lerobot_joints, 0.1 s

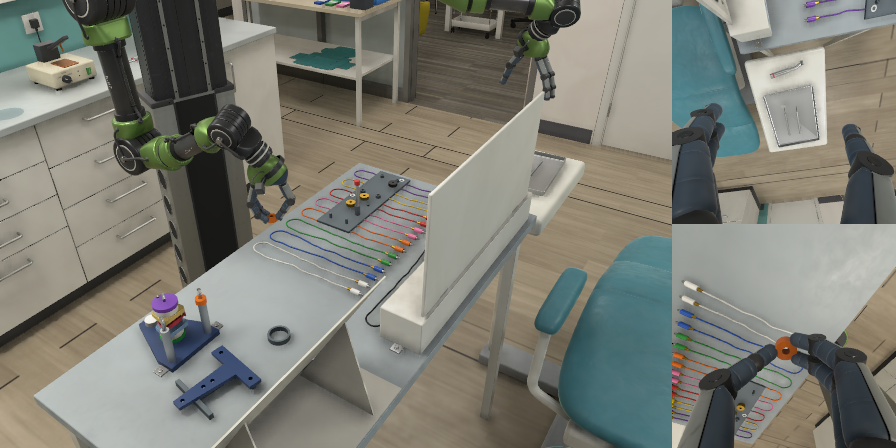R joints -24 -3 122 20 -83 153, 431 -25 172, 0 1 -100, -58 -82 -1, 13, tips 0 -16 144, 12 15 146, -12 14 146. L joints 50 81 3 -29 -112 -48, 472 758 314, -1 0 -100, -99 -10 1, 126, tips 0 75 145, 12 -74 147, -12 -74 147. Torso joints 746. Base. Camera 1492 -518 909, -71 44 -55, 55 83 -3
{"right_j1.pos": -23.6, "right_j2.pos": -3.0, "right_j3.pos": 122.1, "right_j4.pos": 19.9, "right_j5.pos": -83.5, "right_j6.pos": 153.2, "right_grip.pos": 10, "right_thumb_x.pos": 0.0, "right_thumb_y.pos": -15.6, "right_thumb_z.pos": 144.0, "right_index_x.pos": 11.5, "right_index_y.pos": 14.8, "right_index_z.pos": 145.5, "right_middle_x.pos": -11.5, "right_middle_y.pos": 14.2, "right_middle_z.pos": 145.6, "left_j1.pos": 49.7, "left_j2.pos": 80.8, "left_j3.pos": 2.8, "left_j4.pos": -28.8, "left_j5.pos": -112.3, "left_j6.pos": -48.0, "left_grip.pos": 100, "left_thumb_x.pos": 0.0, "left_thumb_y.pos": 75.2, "left_thumb_z.pos": 145.4, "left_index_x.pos": 11.5, "left_index_y.pos": -74.1, "left_index_z.pos": 146.5, "left_middle_x.pos": -11.5, "left_middle_y.pos": -74.1, "left_middle_z.pos": 146.5, "t1.pos": 746.1, "forward.pos": 0.0, "left.pos": 0.0, "turn_left.pos": 0.0}

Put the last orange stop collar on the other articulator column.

{"right_j1.pos": -12.1, "right_j2.pos": -1.9, "right_j3.pos": 121.8, "right_j4.pos": 23.1, "right_j5.pos": -86.5, "right_j6.pos": 148.0, "right_grip.pos": 0, "right_thumb_x.pos": 0.0, "right_thumb_y.pos": -6.8, "right_thumb_z.pos": 140.6, "right_index_x.pos": 11.5, "right_index_y.pos": 6.6, "right_index_z.pos": 142.6, "right_middle_x.pos": -11.5, "right_middle_y.pos": 7.3, "right_middle_z.pos": 142.9, "left_j1.pos": 49.7, "left_j2.pos": 80.8, "left_j3.pos": 2.8, "left_j4.pos": -28.8, "left_j5.pos": -112.3, "left_j6.pos": -48.0, "left_grip.pos": 100, "left_thumb_x.pos": 0.0, "left_thumb_y.pos": 75.2, "left_thumb_z.pos": 145.4, "left_index_x.pos": 11.5, "left_index_y.pos": -74.1, "left_index_z.pos": 146.5, "left_middle_x.pos": -11.5, "left_middle_y.pos": -74.1, "left_middle_z.pos": 146.5, "t1.pos": 746.1, "forward.pos": 0.1, "left.pos": 0.0, "turn_left.pos": 0.0}
